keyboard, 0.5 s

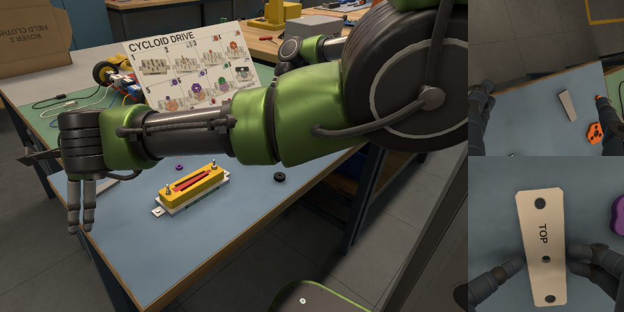R 117 444 731, 1 100 2, 67 -2 74, 52, tips 0 -35 132, 12 34 133, -12 34 133. L -294 363 420, -42 88 20, -36 -37 86, 126, tips 0 75 146, 12 -74 147, -12 -74 147. Base. Camera 449, 0 56 83, 100 0 0

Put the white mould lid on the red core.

R> x12 thumb 0 5 -2 index 0 -8 -2 middle 0 -8 -2
